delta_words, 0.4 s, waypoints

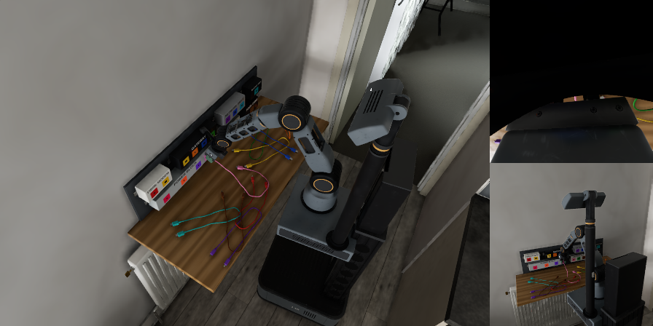R -151 1109 988, -36 90 23, 53 -1 85, 29. Base. Camera 2099, 0 76 65, 100 0 0

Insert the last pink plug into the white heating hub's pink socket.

R right 46 up 36 near 11 ccw 3 B500500500
